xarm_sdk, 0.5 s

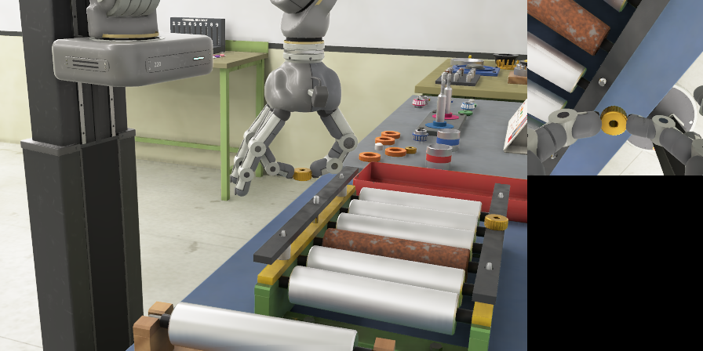R 535 -126 966, 1 0 -100, -75 -66 -1, 24, tips 0 -26 157, 30 95 176, 0 21 159, -30 96 176. Base. Camera 995 -951 1248, -52 81 -29, 84 54 1
arm.set_servo_cartesian([535.4, -126.2, 965.8, -179.7, -0.1, -48.8])
arm.set_gripper_position(131)
arm.move_thumb(0.0, -26.0, 157.5)
arm.move_index(30.3, 95.3, 176.0)
arm.move_middle(0.0, 20.8, 159.5)
arm.move_ring(-30.3, 96.0, 175.9)
base.move(0.0, 0.0, 0.0)

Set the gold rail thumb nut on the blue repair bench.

arm.set_servo_cartesian([465.7, -100.2, 949.1, -179.8, 0.0, -68.8])
arm.set_gripper_position(48)
arm.move_thumb(0.0, -18.2, 154.2)
arm.move_index(30.3, 94.3, 176.3)
arm.move_middle(0.0, 8.2, 153.6)
arm.move_ring(-30.3, 95.0, 176.5)
base.move(0.1, 0.0, 0.0)
